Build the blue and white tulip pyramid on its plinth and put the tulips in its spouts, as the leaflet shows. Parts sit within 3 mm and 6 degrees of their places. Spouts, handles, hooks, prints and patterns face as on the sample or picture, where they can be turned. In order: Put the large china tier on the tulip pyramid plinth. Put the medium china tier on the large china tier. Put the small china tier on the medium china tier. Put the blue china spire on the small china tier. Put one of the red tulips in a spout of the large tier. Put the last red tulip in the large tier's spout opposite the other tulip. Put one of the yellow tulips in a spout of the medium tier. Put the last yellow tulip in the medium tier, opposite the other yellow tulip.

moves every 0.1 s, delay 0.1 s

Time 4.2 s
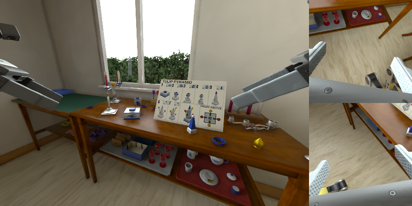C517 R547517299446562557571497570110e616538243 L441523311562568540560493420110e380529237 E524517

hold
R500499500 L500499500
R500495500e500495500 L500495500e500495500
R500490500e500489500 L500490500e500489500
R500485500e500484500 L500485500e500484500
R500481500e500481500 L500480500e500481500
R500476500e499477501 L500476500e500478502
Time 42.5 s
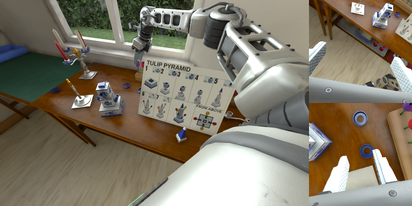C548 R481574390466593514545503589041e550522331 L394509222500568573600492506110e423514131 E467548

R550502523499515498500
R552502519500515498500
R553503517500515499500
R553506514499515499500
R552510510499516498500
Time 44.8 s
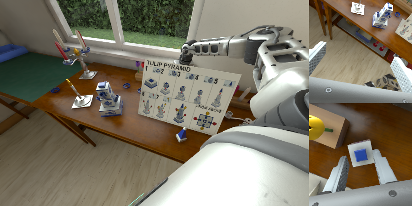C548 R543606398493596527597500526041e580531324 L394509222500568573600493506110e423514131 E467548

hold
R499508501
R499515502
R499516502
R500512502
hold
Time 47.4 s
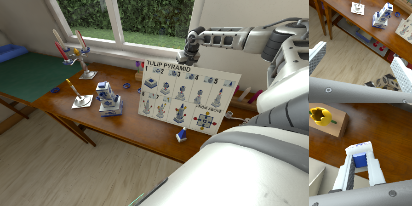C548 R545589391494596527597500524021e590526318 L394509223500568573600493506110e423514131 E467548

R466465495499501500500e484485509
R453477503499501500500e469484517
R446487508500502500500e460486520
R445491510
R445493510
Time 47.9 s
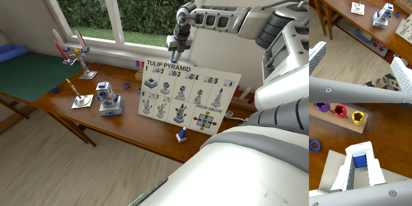C548 R527573389494596527598500521021e580519323 L394509222500568573600493506110e423514131 E467548

R445493509500501500500
R445494505500502501500
R445493501501502501500
R445492496
R446492491500501500500
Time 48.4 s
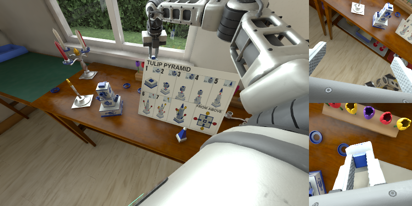C548 R498569393495596527598500519021e554516330 L394509223500568573600493506110e423514131 E467548

R447492485500502500500
R449492479
R453492473501501500500
R455492469500501500500
R458492464500501500500
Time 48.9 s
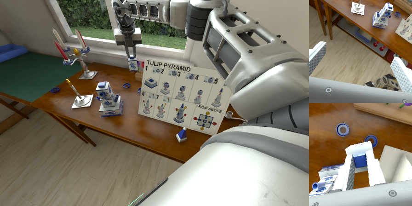C548 R470565384495596527599500516021e532514328 L394509222500568573600493506110e423514131 E467548

R461492460500502500500e476489490
R464492458
R465492458500501500500
R466494458499501500500
R468493461
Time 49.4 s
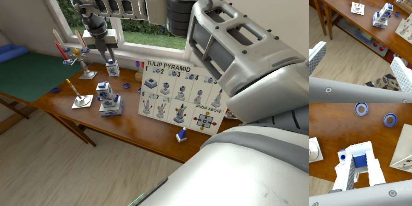C548 R449562363496596528599500514021e519510323 L394509223500568573600493506110e423514131 E467548

R476495470500501500500
R484496480
R492498491
hold
hold
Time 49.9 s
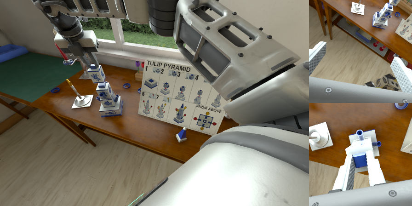C548 R438559349497596527599500512021e509509317 L394509222500568573600493506110e423514131 E467548

hold
hold
hold
R501501500
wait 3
R500506499
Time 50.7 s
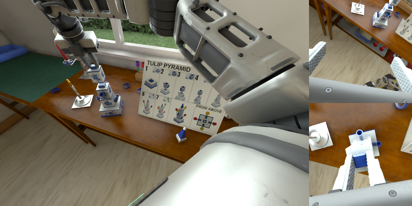C548 R438560349497596527599500512021e510509318 L394509222500568573600493506110e423514131 E467548

R500513499
R500516500
R500514500
R500512500
R500510500
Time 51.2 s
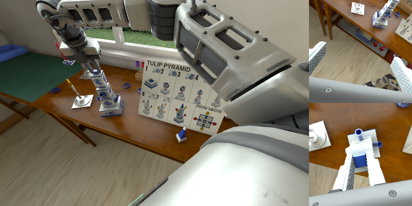C548 R438566349497596527599500512021e510511319 L394509222500568573600493506110e423514131 E467548

R500505500
hold
hold
R500501500499500500520
hold
R500501500500500500500
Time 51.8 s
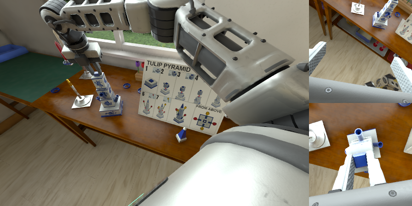C548 R438568349497596527599500512034e510513319 L394509223500568573600493506110e423514131 E467548

hold
hold
R500499500
hold
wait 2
R500492499
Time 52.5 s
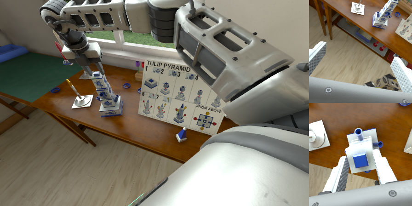C548 R438568349497596527599500512041e510513319 L394509222500568573600493506110e423514131 E467548

R500483498500499500500
R500474496500496500500
R502472495500491501500
R510483493501487501500
R518498491500484501500
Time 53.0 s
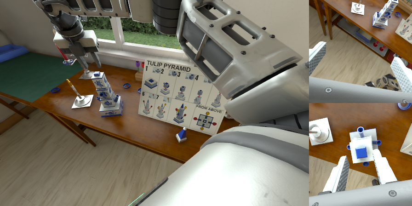C548 R439558348493596527598501521041e512508319 L394509222500568573600492506110e423514131 E467548

R524508489500482501500
R528512487500481502500
R530514486500481502500
R530514486500481502493e541503510
R529514486500481501500
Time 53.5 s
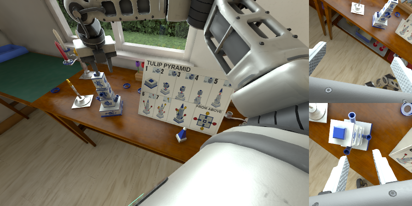C548 R452563341482595524585503552041e532508326 L394509222501568573600492506110e423514131 E467548

R529513486500480501500
R529513486500480501500
R530514486500481502500
R530514485500481502500
R530513485500481501500
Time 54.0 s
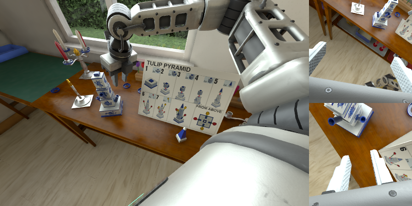C548 R468570333472595516561505579034e553512329 L394509222501568573600492506110e423514131 E467548

R530513486501481501500
R530514486501480501500
R530514486500480501500
R530513486500481502500
R530513485500481502500
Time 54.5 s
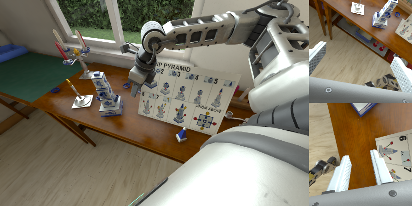C548 R484577326465594506529505596034e573519326 L394509222501568573600492506110e423514131 E467548

R530513485500480501500
R530514485500480501500
R531514486500481501500
R531513486501481501500
R531513485501480502500
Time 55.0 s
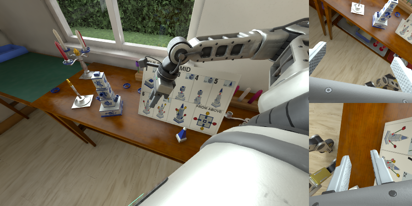C548 R500584318463592493493505600034e591526317 L394509223501568573600492506110e423514131 E467548

R531514485500480502500
R531514486500480501500
R531513485501480501500
R531513485501480501500
R532513485500480501500
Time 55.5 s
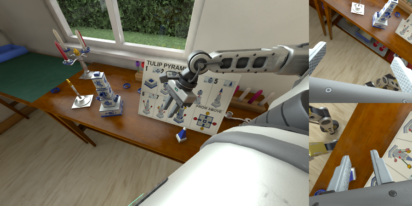C548 R517591310464591481458502591034e605531304 L394509222501568573600492506110e423514131 E467548

R532513486500480502500
R531513486500481502500e515505474
R529513487501482501500e512506477
R522510491501486501500
R515506494500491500500
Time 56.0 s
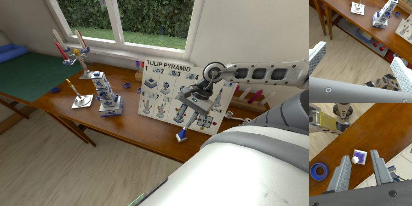C548 R533598302470591470430500571034e614534291 L394509222500568573600493506110e423514131 E467548

R508503497500495500500
hold
R500500500
hold
R499501500
R499505500
R499510499500500499500
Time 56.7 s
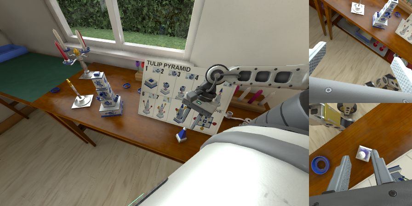C548 R536599301471591469426500567034e615534288 L394509222500568573600493506110e423514131 E467548

R498515497
R497518497
R497514498
R499508499
hold
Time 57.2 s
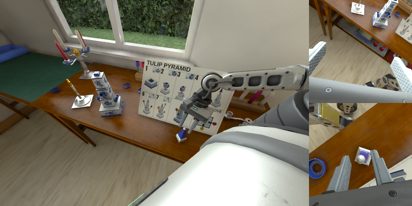C548 R535606300472591469426500567034e613533292 L394509222500568573600493506110e423514131 E467548

hold
R500500500500500500473
hold
hold
hold
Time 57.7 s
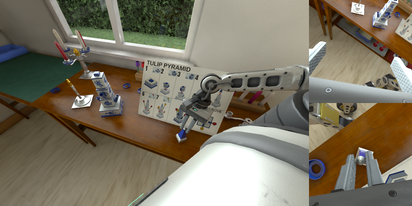C548 R535607300472591469426500567013e613533292 L394509222500568573600493506110e423514131 E467548

hold
hold
R500491500500501500500
R499482501500503500500
R493475503500507500500
R484472507500512500500
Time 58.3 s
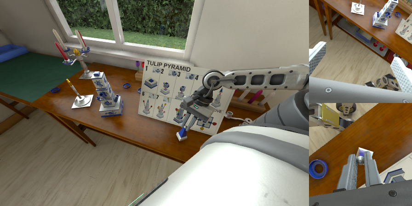C548 R534602300471591470428500569013e614533290 L394509222500568573600493506110e423514131 E467548

R472470513500516500500
R462471518500518500500
R457471520499519500500
R457471521500520501500
R457471521500520501500
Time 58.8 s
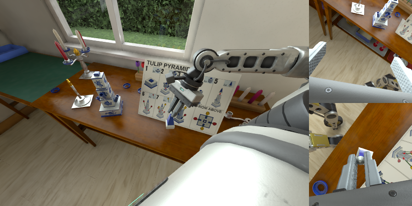C548 R517586309464591479452501588013e608532300 L394509223500568573600493506110e423514131 E467548

R458471521500520501500e470484530
R457471521500520500500
R458471521500520500500
R458471520500520500500
R458471521500521501500
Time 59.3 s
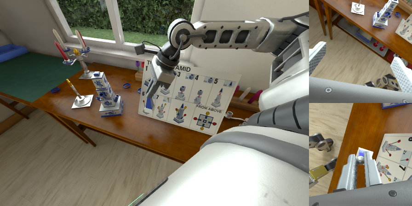C548 R494571320459591494487501599013e591523317 L394509223500568573600493506110e423514131 E467548

R458471521500521501500e460475516
R459471521501520500500
R459471521501520500500
R459471521500520500500
R459471521500520501500
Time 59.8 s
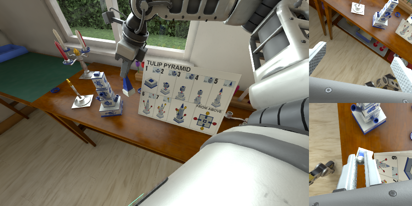C548 R472556331460591510524500597013e569511326 L394509222500568573600493506110e423514131 E467548

R459471521500520501500
R459471521501520500500
R460471521501519500500
R460472520501519500500
R462474520500519501500
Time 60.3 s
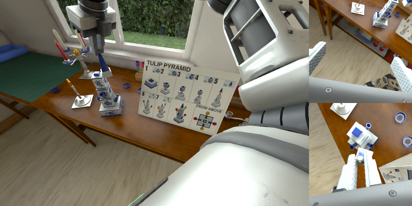C548 R450540342466591523557500582013e543500325 L394509223500568573600493506110e423514131 E467548

R468484516501519501500
R477497513501517500500
R488508508501513500500
R496512504500509500500
R500509502
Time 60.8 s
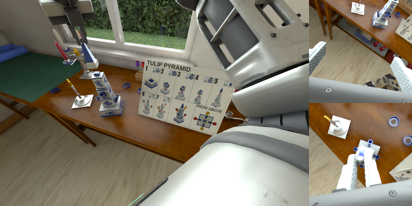C548 R437537349474591533579500562013e523497319 L394509222500568573600493506110e423514131 E467548

hold
hold
hold
R500507500e502499500
R500513500
R500515500
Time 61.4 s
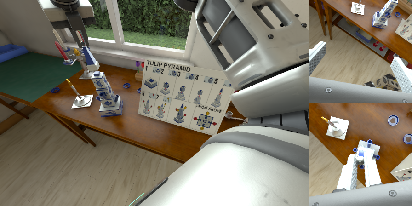C548 R437539349475591533580500560013e522498319 L394509222500568573600493506110e423514131 E467548

R500515500
R500513500
R500510500
R500506500
hold
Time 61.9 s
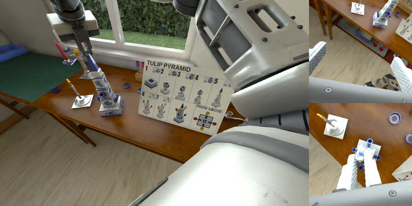C548 R437546349475591533580500560013e523500320 L394509223500568573600493506110e423514131 E467548

hold
R500501500500500500521
hold
hold
hold
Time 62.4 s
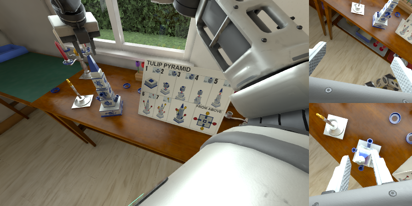C548 R437547349474591534580500560034e523500320 L394509222500568573600493506110e423514131 E467548

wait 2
R501492498
R502483497
R504474496
R506471498
R511478509
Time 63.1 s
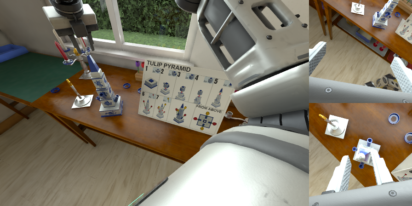C548 R438541348474591534580500560034e523498319 L394509222500568573600493506110e423514131 E467548

R517489523
R524497535
R526500540
R521500533
R514500521
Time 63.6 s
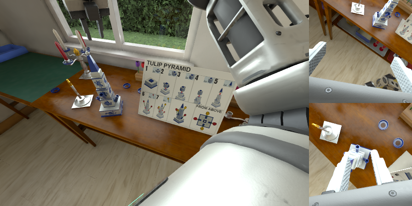C548 R448535361474591533580500560034e530498322 L394509222500568573600493506110e423514131 E467548

R506500510
hold
hold
hold
hold
hold
